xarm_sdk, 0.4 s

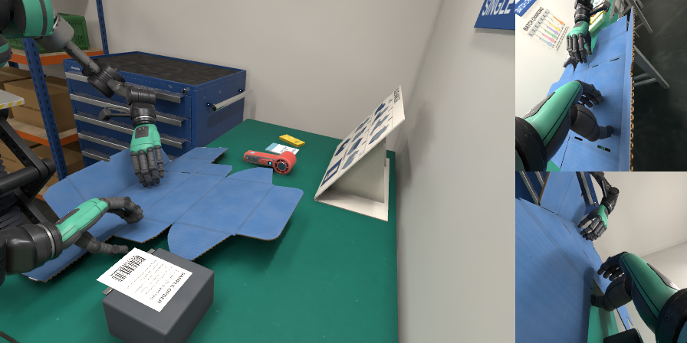R 605 -68 834, 43 60 -67, -33 80 50, 45, tips 15 17 125, 21 76 125, 4 76 125, -12 77 122, -27 79 109. L 482 149 818, 26 0 -97, -49 86 -13, 55, tips 14 -12 124, 21 -82 125, 4 -82 126, -13 -82 122, -27 -84 110. Base. Camera 981 -407 1244, -29 83 -48, 92 37 9
right.set_servo_cartesian([605.5, -68.3, 833.6, 143.3, 32.8, -179.8])
right.set_gripper_position(397)
right.move_thumb(15.0, 16.5, 124.7)
right.move_index(20.9, 76.4, 125.2)
right.move_middle(3.7, 76.4, 125.2)
right.move_ring(-12.2, 77.4, 121.6)
right.move_little(-27.2, 79.0, 109.5)
left.set_servo_cartesian([482.2, 148.5, 817.7, -172.4, 13.0, -148.7])
left.set_gripper_position(485)
left.move_thumb(14.0, -12.1, 124.3)
left.move_index(20.6, -81.6, 125.1)
left.move_middle(3.8, -82.2, 125.6)
left.move_ring(-12.7, -82.4, 121.7)
left.move_little(-27.4, -84.5, 109.6)
base.move(0.0, 0.0, 0.0)

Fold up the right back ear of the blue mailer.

right.set_servo_cartesian([607.1, -42.0, 833.0, 143.3, 32.6, -179.7])
right.set_gripper_position(400)
right.move_thumb(15.2, 16.3, 124.7)
right.move_index(20.9, 76.5, 125.2)
right.move_middle(3.7, 76.5, 125.2)
right.move_ring(-12.0, 77.6, 121.6)
right.move_little(-27.2, 79.2, 109.4)
left.set_servo_cartesian([483.6, 148.5, 812.1, -174.2, 10.5, -149.0])
left.set_gripper_position(487)
left.move_thumb(16.0, -12.1, 124.3)
left.move_index(20.6, -81.7, 125.1)
left.move_middle(3.8, -82.2, 124.6)
left.move_ring(-12.9, -81.5, 121.7)
left.move_little(-27.3, -84.5, 109.6)
